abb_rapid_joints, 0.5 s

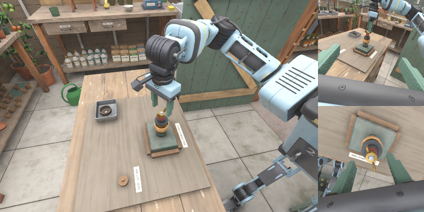R joints -12 120 51 93 -67 94 7, 496 -415 203, 0 2 -100, 32 -95 -1, 58. L joints 68 29 -7 131 -82 69 -11, 414 92 293, 15 -99 -7, -99 -15 0, 110. Torso joints 378. Base. Camera 677 -74 604, -31 -63 -71, -90 44 1
T_ROB_R: MoveAbsJ [-12.4,120.3,51.4,92.8,-66.7,93.7,7.0], vmax, fine, tool0;
T_ROB_R: g_MoveTo 57.7;
T_ROB_L: MoveAbsJ [68.0,28.9,-6.7,131.2,-81.5,68.6,-11.4], vmax, fine, tool0;
T_ROB_L: g_MoveTo 110.0;
Set_torso [378.5];
Set_base [0.0,0.0,0.0];

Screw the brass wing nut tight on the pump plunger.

T_ROB_R: MoveAbsJ [-13.8,119.5,50.7,94.2,-67.8,91.7,3.6], vmax, fine, tool0;
T_ROB_R: g_MoveTo 43.7;
